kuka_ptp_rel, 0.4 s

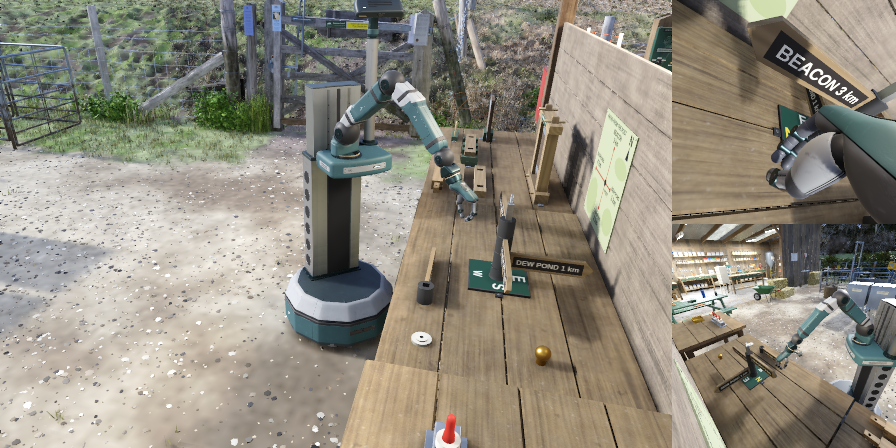R joints -20 39 98 6 0, 641 225 129, -1 0 -100, 94 34 -1, 8, tips 15 35 123, 21 57 124, 4 59 125. Torso joints 568. Base. Camera 1991 -923 931, -82 37 -44, 41 91 1

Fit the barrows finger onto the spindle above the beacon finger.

PTP_REL {A1 8.82, A2 7.34, A3 -11.90, A4 4.69, A5 0.16}
GRIP(7.6)
SET_thumb({thumb_x -1.0, thumb_y -7.5, thumb_z 3.1})
SET_index({index_x 0.1, index_y 6.7, index_z 2.9})
SET_middle({middle_x 0.0, middle_y 2.6, middle_z 1.7})
